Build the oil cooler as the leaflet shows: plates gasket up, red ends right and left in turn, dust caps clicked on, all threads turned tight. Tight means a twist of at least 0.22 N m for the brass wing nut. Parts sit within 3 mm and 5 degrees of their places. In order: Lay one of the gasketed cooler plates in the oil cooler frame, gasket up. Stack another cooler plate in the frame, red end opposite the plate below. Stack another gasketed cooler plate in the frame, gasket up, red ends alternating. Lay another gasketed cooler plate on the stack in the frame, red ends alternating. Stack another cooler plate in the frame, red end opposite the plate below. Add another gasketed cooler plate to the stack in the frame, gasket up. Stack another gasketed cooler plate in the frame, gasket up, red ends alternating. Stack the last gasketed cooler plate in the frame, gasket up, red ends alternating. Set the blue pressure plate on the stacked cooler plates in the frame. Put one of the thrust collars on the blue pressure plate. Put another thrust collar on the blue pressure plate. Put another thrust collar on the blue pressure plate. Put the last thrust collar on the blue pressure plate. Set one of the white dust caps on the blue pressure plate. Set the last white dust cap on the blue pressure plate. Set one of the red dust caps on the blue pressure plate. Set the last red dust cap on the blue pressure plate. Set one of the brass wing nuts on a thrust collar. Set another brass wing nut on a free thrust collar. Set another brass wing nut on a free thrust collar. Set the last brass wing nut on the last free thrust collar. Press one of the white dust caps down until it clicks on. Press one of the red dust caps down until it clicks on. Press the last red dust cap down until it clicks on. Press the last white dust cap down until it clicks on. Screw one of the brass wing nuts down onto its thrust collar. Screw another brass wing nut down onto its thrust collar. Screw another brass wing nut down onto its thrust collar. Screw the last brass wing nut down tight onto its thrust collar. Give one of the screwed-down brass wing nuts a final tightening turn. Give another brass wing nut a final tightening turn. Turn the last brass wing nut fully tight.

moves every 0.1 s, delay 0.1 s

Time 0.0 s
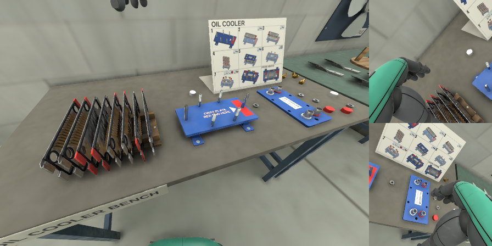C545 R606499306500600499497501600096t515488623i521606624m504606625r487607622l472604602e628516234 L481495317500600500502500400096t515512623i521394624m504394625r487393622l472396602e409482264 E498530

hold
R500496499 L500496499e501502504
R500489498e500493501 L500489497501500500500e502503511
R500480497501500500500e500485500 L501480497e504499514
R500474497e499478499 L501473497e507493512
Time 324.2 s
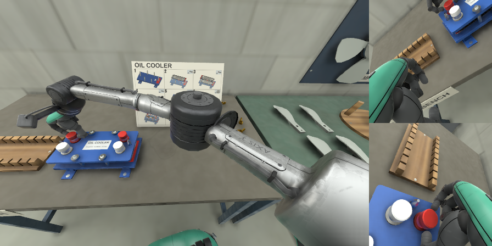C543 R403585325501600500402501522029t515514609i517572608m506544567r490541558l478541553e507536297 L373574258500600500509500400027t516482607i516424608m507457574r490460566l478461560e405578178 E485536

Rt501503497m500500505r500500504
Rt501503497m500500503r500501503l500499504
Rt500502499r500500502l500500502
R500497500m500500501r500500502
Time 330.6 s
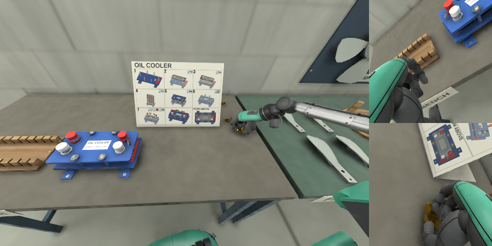C543 R568603352501600500418501557006t517531607i519560608m507544564r490541557l478541552e623532268 L372574258500600500509500400027t516482607i516424608m507457574r490460566l478461560e404578178 E485536

R442467479
R442467479500498500500
R442468479
R442468479500499501500e489498523
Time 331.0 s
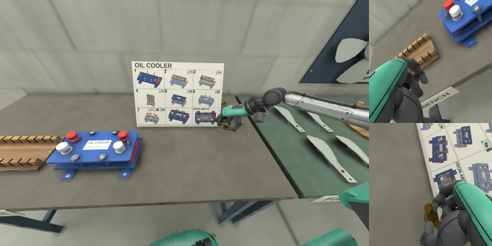C543 R544589344501600500416501555006t517531607i519560608m507545563r490542556l478542551e621533273 L373574258500600500509500400027t516482607i516424608m507457574r490460566l478461560e404578178 E485536

R442469479499499501500e485496528
R441474478499498500500e479496534
R439482477499498500500e473498538
R436490477500498501500e467500540
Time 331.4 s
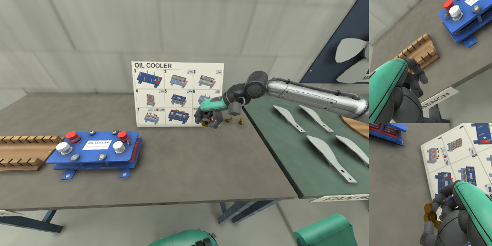C543 R519578335501600500415501553006t517531607i519560608m507545563r490542556l478542551e612531286 L373574258500600500509500400027t516482607i516424608m507457574r490460566l478461560e404578178 E485536

R435496477e461501541
R435499476500498501500e455501540
R435500476e448500538
R435499476500498500500
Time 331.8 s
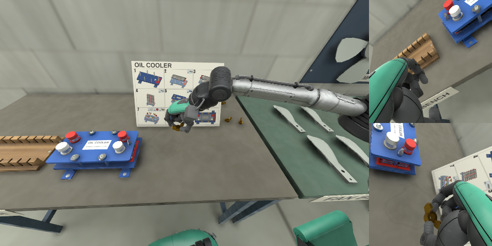C543 R491576325500600500414501551006t517531607i519560608m507545563r490542556l478542551e594531303 L373574258500600500509500400027t516482607i516424608m507457574r490460566l478461560e404578178 E485536

R435500476
R435499476500498501500
R435500476e435498516
R440500477500498501500e438496509
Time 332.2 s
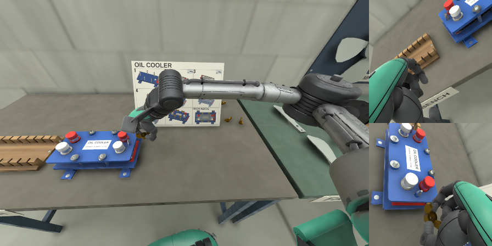C543 R464576315501600499413501548006t517531607i519560608m507545563r490542556l478542551e567531314 L373574258500600500509500400027t516482607i516424608m507457574r490460566l478461560e404578178 E485536

R445499479
R454500483
R464501487501499501500
R477506492
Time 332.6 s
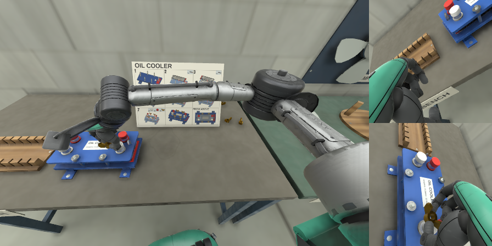C543 R442577308501600499412501547006t517531607i519560608m507545563r490542556l478542551e546531314 L373575259500600500509500400027t516482607i516424608m507457574r490460566l478461560e405578178 E485536

R489511496
R496513499
R500512500
R501510500
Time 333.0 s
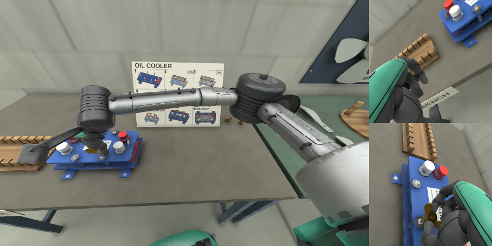C543 R437581306500600500411500546006t517531607i519560608m507545563r490542556l478542551e543534314 L372575259500600500509500400027t516482607i516424608m507457574r490460566l478461560e405578178 E485536

R501507500
R500503500
hold
hold
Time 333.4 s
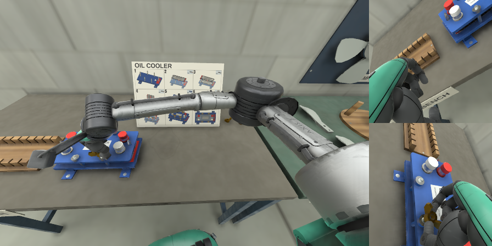C543 R437584306500600500411500546006t517531607i519560608m507545563r490542556l478542551e543535314 L372575259500600500509500400027t516482607i516424608m507457574r490460566l478461560e405578178 E485536

R500502501
R499504501
R500505501t503507496r500501499
R500504500e500498500
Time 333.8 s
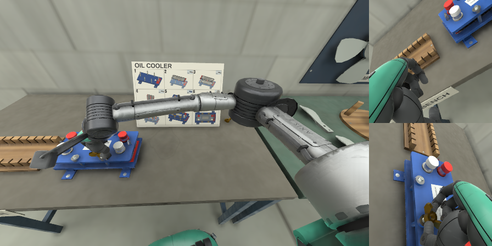C543 R437585306500600500411500546006t517531607i519560608m507545563r490542556l478542551e543536314 L372575259500600500509500400027t516482607i516424608m507457574r490460566l478461560e405578178 E485536

R500504500
R500504500500502500500
R500503500500513500500
R500502499500524500500
